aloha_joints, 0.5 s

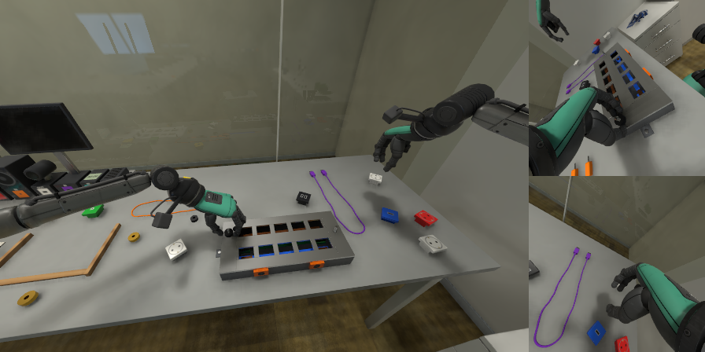R joints 95 59 -77 91 68 -67 34, 628 -297 989, 1 1 -100, 100 0 1, 33, tips 15 23 125, 24 71 125, 7 71 125, -10 40 66, -21 39 60. L joints 77 65 -79 113 102 -53 -39, 445 145 859, 0 -3 -100, -22 98 -2, 26, tips 16 -27 124, 24 -68 125, 6 -68 125, -10 -42 58, -22 -41 52. Torso joints 218. Base. Head 5 29. Camera 160 9 1280, 79 8 -61, 9 -100 -1
[1.350, 1.143, -1.382, 1.972, 1.777, -0.932, -0.681, 0.27, 0.016, -0.027, 0.124, 0.024, -0.068, 0.125, 0.006, -0.068, 0.125, -0.010, -0.042, 0.058, -0.022, -0.041, 0.052, 1.659, 1.030, -1.344, 1.584, 1.192, -1.176, 0.593, 0.34, 0.015, 0.023, 0.125, 0.024, 0.071, 0.125, 0.007, 0.071, 0.125, -0.010, 0.040, 0.066, -0.021, 0.039, 0.060, 0.218, 0.000, 0.000, 0.000, 0.095, 0.500]

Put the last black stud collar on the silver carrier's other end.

[1.416, 1.210, -1.314, 1.969, 1.803, -1.017, -0.589, 0.32, 0.016, -0.024, 0.124, 0.024, -0.070, 0.125, 0.006, -0.070, 0.125, -0.010, -0.041, 0.063, -0.022, -0.040, 0.057, 1.660, 1.030, -1.344, 1.585, 1.191, -1.177, 0.594, 0.34, 0.015, 0.023, 0.125, 0.024, 0.071, 0.125, 0.007, 0.071, 0.125, -0.010, 0.040, 0.066, -0.021, 0.039, 0.060, 0.218, 0.000, 0.000, 0.000, 0.095, 0.500]
